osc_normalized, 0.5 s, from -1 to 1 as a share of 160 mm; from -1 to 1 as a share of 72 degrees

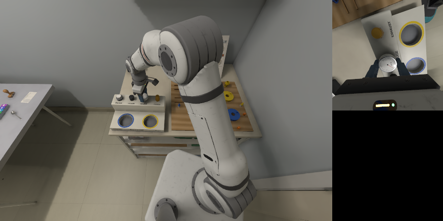R 381 459 139, 0 0 -100, -99 -11 0, 48. Base. Head 20 57. Camera -11 174 717, 51 19 -84, 35 -94 0

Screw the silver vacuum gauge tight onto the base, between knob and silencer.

[0.008, 0.008, 0.017, 0.003, -0.001, -0.296, 0.30, 0.000, 0.000, 0.000, 0.000, 0.000]
